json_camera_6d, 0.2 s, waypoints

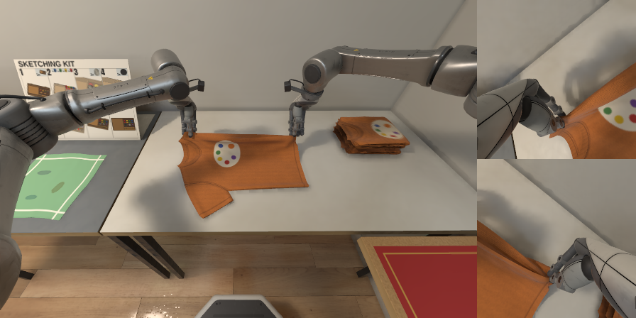R 206 -97 674, 0 92 39, -1 -39 92, 0, tips 18 47 133, 27 56 136, 3 51 134, -11 48 130. L -174 -97 673, 0 92 38, 0 38 -92, 0, tips 17 -40 135, 26 -54 136, 2 -53 135, -11 -50 131. Base. Head 0 46. Camera 500, 0 -69 -72
{"right": {"position": [0.206, -0.097, 0.674], "rotation": [-1.000, 0.006, -0.006, -0.008, -0.386, 0.922], "gripper": 0.000, "thumb": [0.018, 0.047, 0.133], "index": [0.027, 0.056, 0.136], "middle": [0.003, 0.051, 0.134], "ring": [-0.011, 0.048, 0.130]}, "left": {"position": [-0.174, -0.097, 0.673], "rotation": [1.000, 0.001, 0.000, 0.000, 0.384, -0.923], "gripper": 0.000, "thumb": [0.017, -0.040, 0.135], "index": [0.026, -0.054, 0.136], "middle": [0.002, -0.053, 0.135], "ring": [-0.011, -0.050, 0.131]}, "base": [0.000, 0.000, 0.000], "head": [0.001, 0.805]}

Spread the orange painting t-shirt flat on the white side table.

{"right": {"position": [0.206, -0.105, 0.723], "rotation": [-1.000, 0.006, -0.005, -0.007, -0.400, 0.916], "gripper": 0.000, "thumb": [0.023, 0.085, 0.109], "index": [0.018, 0.028, 0.121], "middle": [0.006, 0.041, 0.128], "ring": [-0.011, 0.052, 0.132]}, "left": {"position": [-0.174, -0.106, 0.723], "rotation": [1.000, -0.001, 0.004, 0.004, 0.413, -0.911], "gripper": 0.000, "thumb": [0.023, -0.085, 0.109], "index": [0.018, -0.027, 0.122], "middle": [0.006, -0.041, 0.128], "ring": [-0.011, -0.052, 0.132]}, "base": [-0.001, 0.000, -0.001], "head": [0.001, 0.805]}
